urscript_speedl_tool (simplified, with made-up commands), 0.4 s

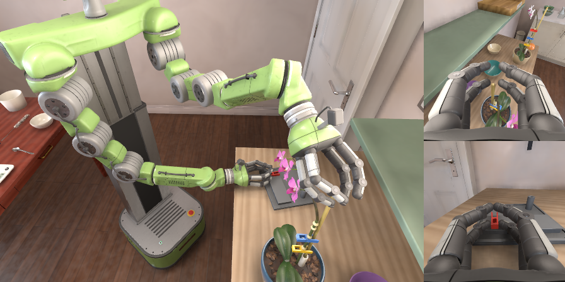R 193 780 642, 99 5 15, 15 0 -99, 0, tips 18 -8 147, 18 6 147, -18 14 147, -18 -14 147. L 215 384 257, 32 47 -82, -93 -1 -37, 13, tips 18 15 147, 18 -14 147, -18 -14 147, -18 15 146. Base. Camera 826, -3 68 73, 100 5 0

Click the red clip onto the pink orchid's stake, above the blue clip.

right: speedl(in_tool([0.007, 0.000, 0.000, 0.00, 0.00, 0.00]), a=5)
right: rq_move(255)
right: set_thumb([0.000, 0.004, 0.001])
right: set_index([0.000, -0.003, 0.000])
right: set_middle([0.000, -0.003, -0.001])
right: set_ring([0.000, 0.004, -0.001])
left: speedl(in_tool([0.000, 0.000, 0.000, 0.00, 0.00, 0.00]), a=5)
left: rq_move(228)
left: set_thumb([0.000, 0.000, 0.000])
left: set_index([0.000, 0.000, 0.000])
left: set_middle([0.000, 0.000, 0.000])
left: set_ring([0.000, 0.000, 0.000])
set_base([0.000, 0.000, 0.000])
